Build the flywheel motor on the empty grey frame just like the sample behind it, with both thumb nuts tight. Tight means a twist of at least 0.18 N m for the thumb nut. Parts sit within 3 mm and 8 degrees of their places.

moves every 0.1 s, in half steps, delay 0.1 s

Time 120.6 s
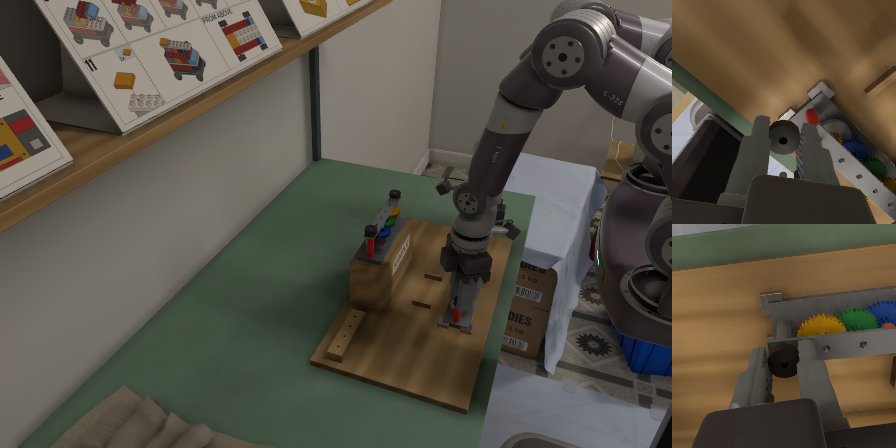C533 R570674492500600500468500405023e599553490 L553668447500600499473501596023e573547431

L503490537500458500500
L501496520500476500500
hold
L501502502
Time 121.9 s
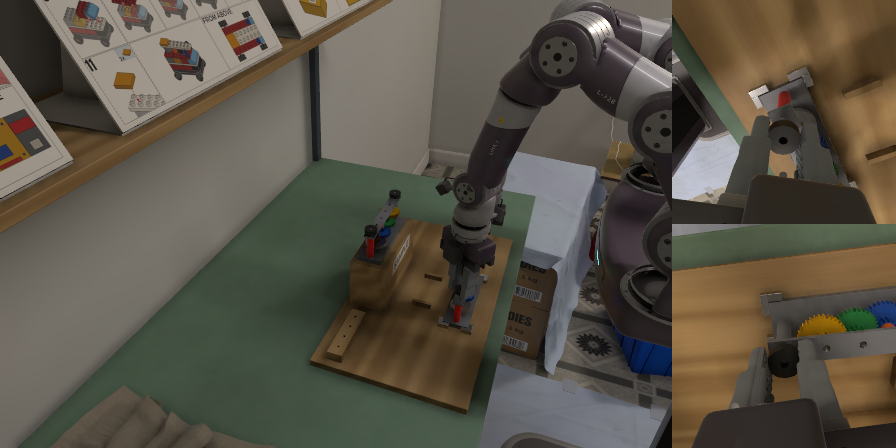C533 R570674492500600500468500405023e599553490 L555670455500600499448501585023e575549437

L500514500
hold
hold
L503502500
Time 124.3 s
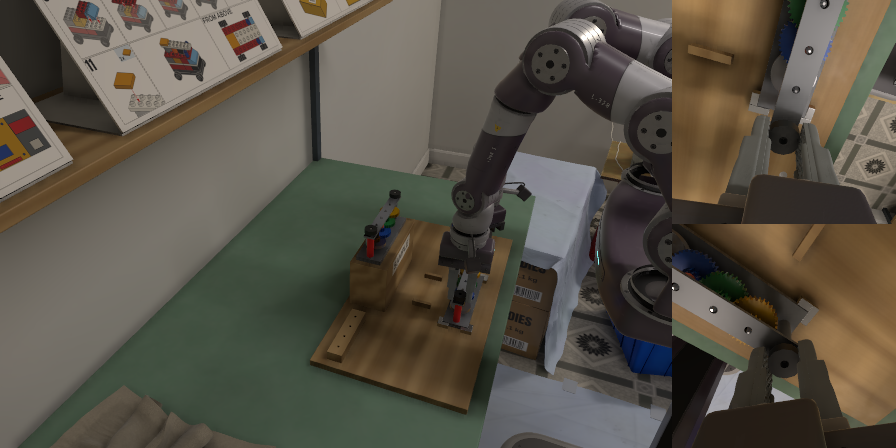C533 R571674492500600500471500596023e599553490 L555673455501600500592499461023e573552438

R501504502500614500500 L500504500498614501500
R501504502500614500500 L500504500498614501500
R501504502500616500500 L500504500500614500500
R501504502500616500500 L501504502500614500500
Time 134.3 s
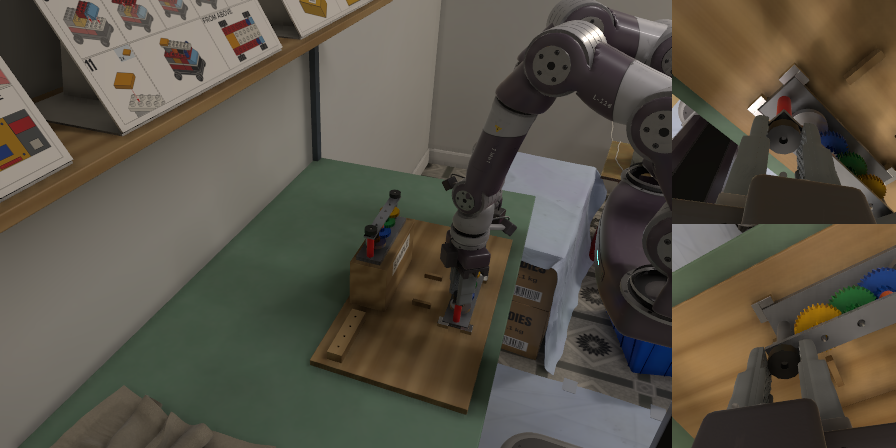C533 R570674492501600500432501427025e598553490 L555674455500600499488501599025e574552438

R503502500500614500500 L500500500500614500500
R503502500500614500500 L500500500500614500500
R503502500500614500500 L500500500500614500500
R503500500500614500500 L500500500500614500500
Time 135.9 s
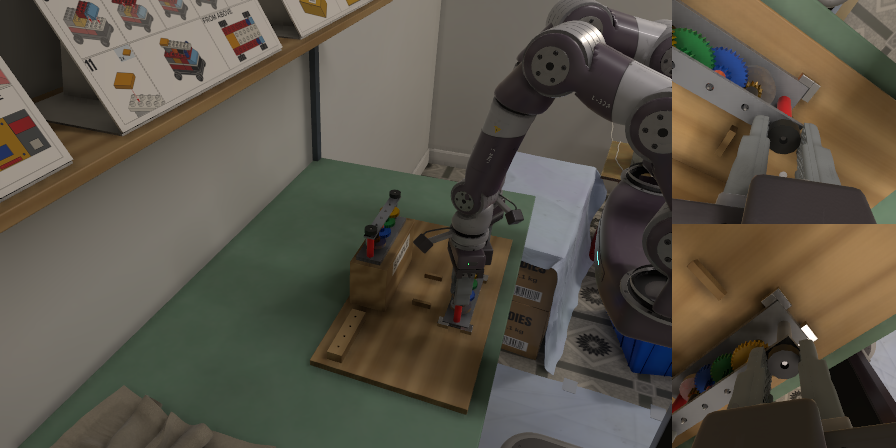C533 R571674492501600500582500557025e598553490 L555674455501600500491500400025e574552438

R501500502500566500500 L503502500500566500500
R501500502500526500500 L503502500500526500500
hold
hold
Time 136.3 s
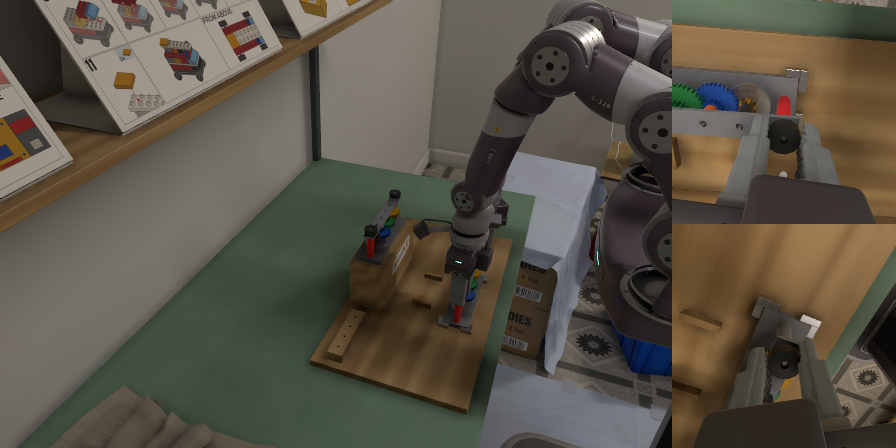C533 R571674492500600500598500520025e598553490 L555674455501600500452500412025e574552438

R501500502500498500510 L503502500500498500510
R501500502500498500506 L503502500500498500506
R501502502500490500500 L500500500500492500500
R502502499500452500500 L500500500500454500500
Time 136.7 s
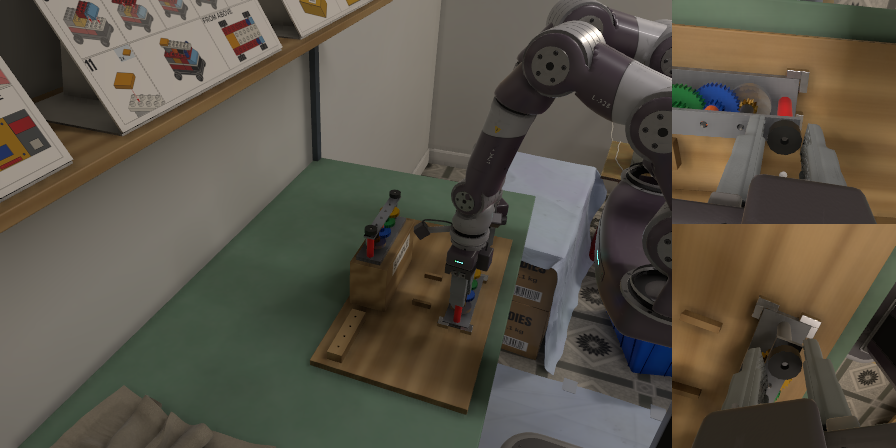C533 R571674492500600500598500520031e598553490 L555674455501600500452500412031e574552438

R502502499500410500500 L500502500500410500500
R502502499500388500500 L502502499498388501500
R500502500500386500500 L502502499498386501500
R502500499500386500500 L502500499500386500500
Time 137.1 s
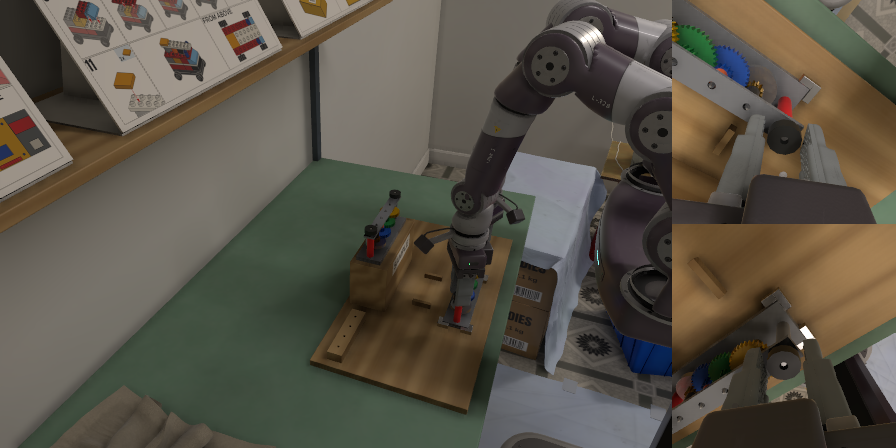C533 R571674492501600500566500575031e598553490 L555674455501600499515499401031e574552438

R502500499500384500500 L500500500501384502500
R502502499500384500500 L502502499500384500500
R500502500500384500500 L503502500500384500500
R500502500500386500500 L502502499500386500500
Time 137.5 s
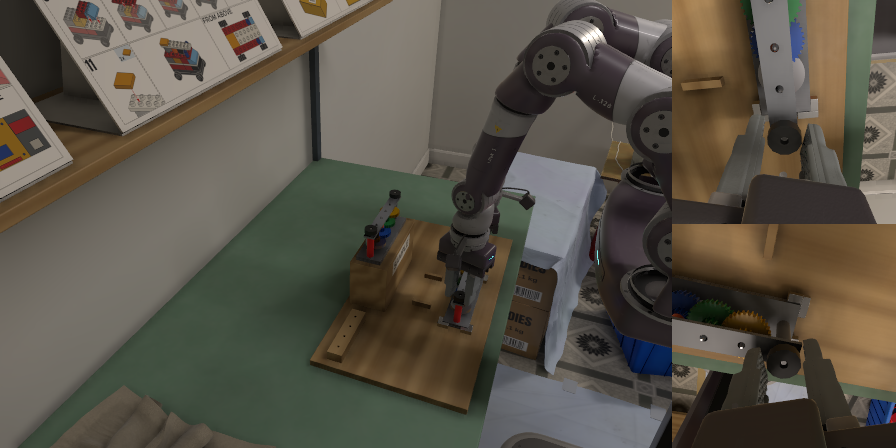C533 R571674492501600500487500599031e598553490 L555674455500600500584500446031e574552438

R502502499500386500500 L502500499500386500500
R502502499500386500500 L502502499500386500500
R502500499498386501500 L501502502500384500500
R500500500498386501500 L501502502500384500500
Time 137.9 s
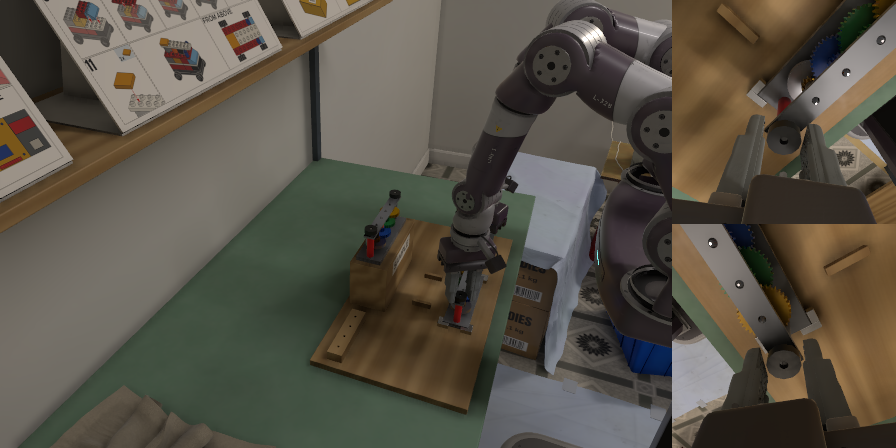C533 R571674492501600500418501557031e597553490 L555674455500600500596500527031e574552438

R501502502500384500500 L502500499500386500500
R503502500500384500500 L502500499500386500500
R502502499500384500500 L502502499500384500500
R502502499501386502500 L501502502501384502500
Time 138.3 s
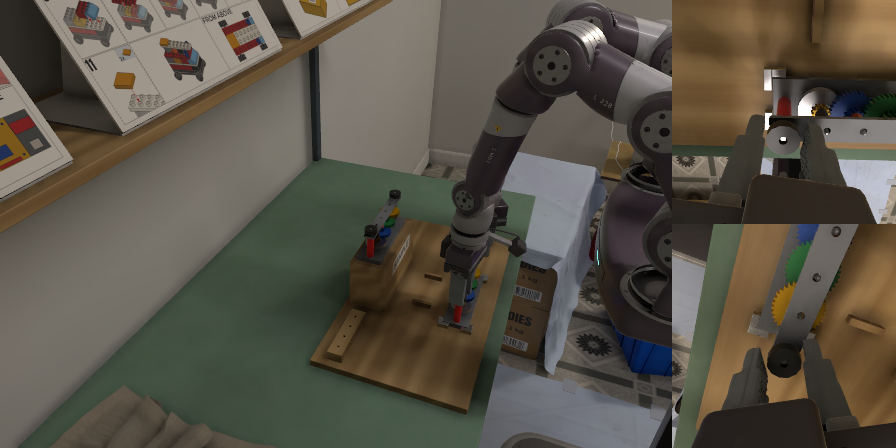C533 R571674492501600500403501476031e598553490 L555674455500600499544501590031e574552438

R500502500500388500500 L501502502501388502500
R500500500500400500500 L502502499502400499500
R500500500498416501500 L502502499502416499500
R502502499498442501500 L500502500500442500500
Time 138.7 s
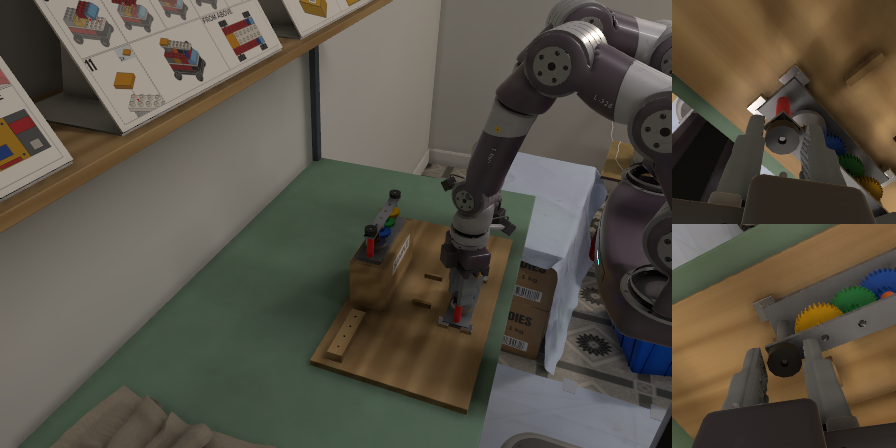C533 R570674492501600500448501415031e597553490 L555674455501600500468501595031e574552438

R503502500500466500469 L501500502500466500469
R503502500500484500500 L503500500500484500500
hold
hold
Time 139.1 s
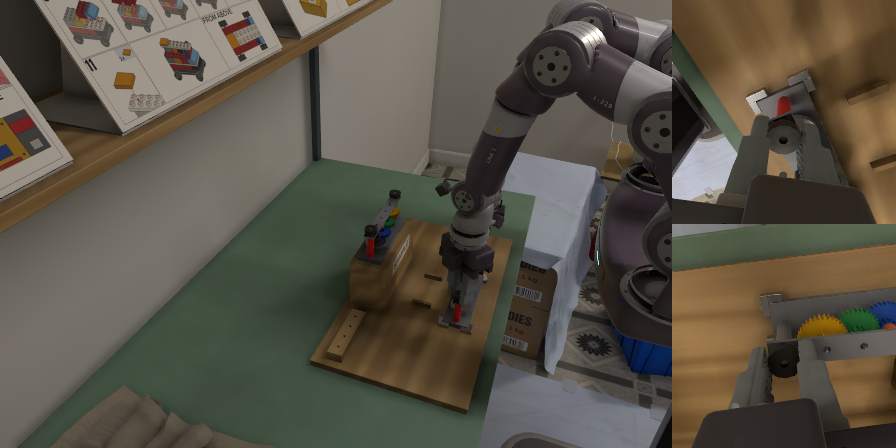C533 R570674492501600500469500405024e598553490 L555674455501600499447501585024e574552438

R503502500500508500500 L500502500501510502500
R502502499500548500500 L500502500501548502500
R501502502500590500500 L500500500500588500500
R501502502500610500500 L500500500500608500500
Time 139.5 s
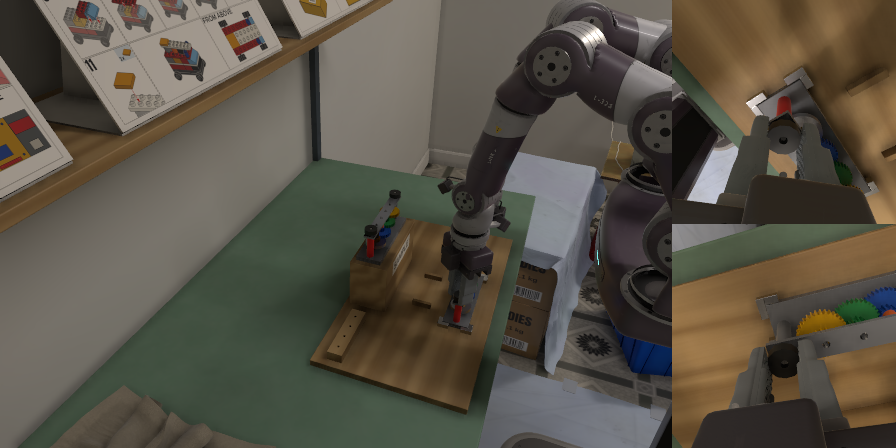C533 R570674492501600500456500410023e598553490 L555674455500600500460501592024e574552438

R502502499500614500500 L500502500500614500500
R502502499500614500500 L500502500501614502500
R502502499500612500500 L500500500500614500500
R500502500500614500500 L500500500500614500500
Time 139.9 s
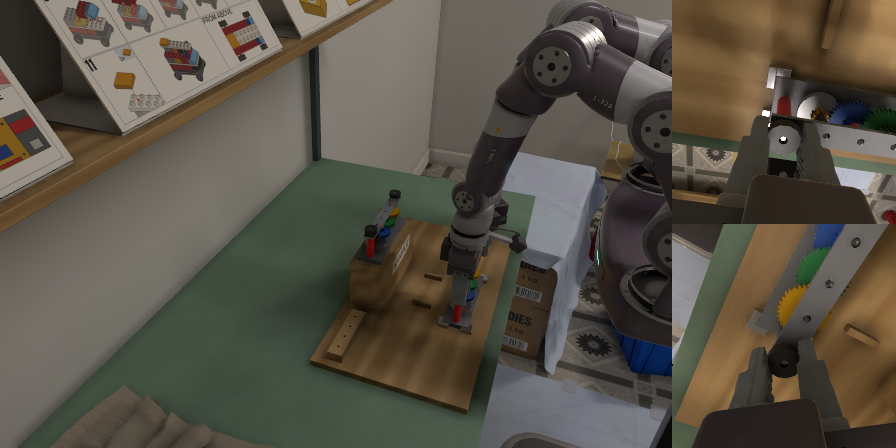C533 R571674492500600500402500481023e598553490 L555674455500600500549500587024e574552438

R500502500500614500500 L501500502500614500500
R500502500500614500500e507502499 L501500502500614500500
R500502500500614500500 L501502502500614500500
R500502500500614500500 L501502502500614500500
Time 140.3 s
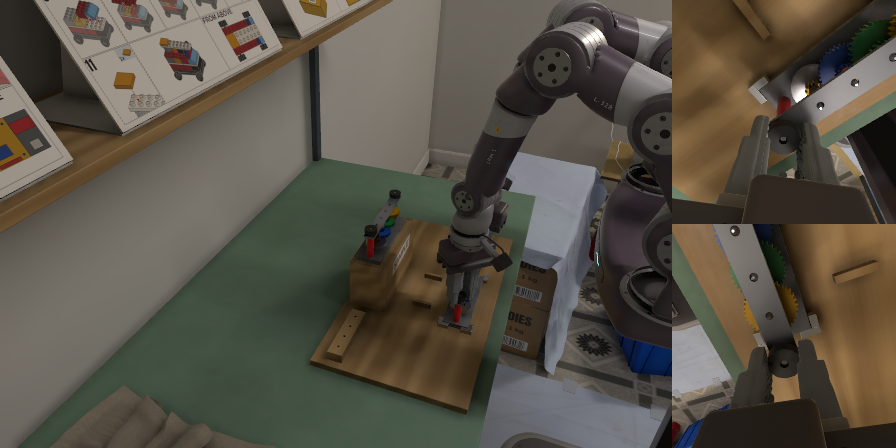C533 R571674492501600500420501560023e598553490 L555674454501600499597500522024e574553438

R500502500500614500500 L501502502500614500500
R500502500500614500500 L501502502500614500500
R500502500500614500500 L503502500500614500500
R500502500500614500500 L503502500500614500500
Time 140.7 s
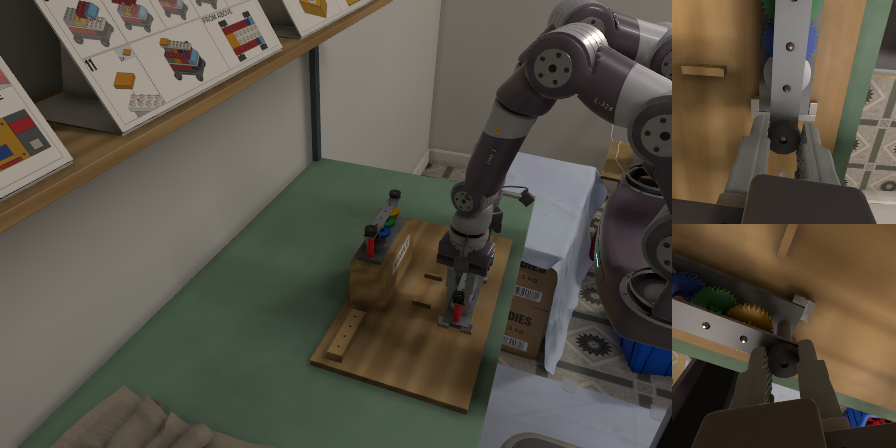C533 R571674492501600500492500600023e598554490 L555674455501600499582499442024e574553438

R501502502500614500500 L503502500500614500500
R501502502500614500500 L501502502500614500500
R501502502500614500500 L503502500500614500500
R501502502500614500500 L503502500500614500500
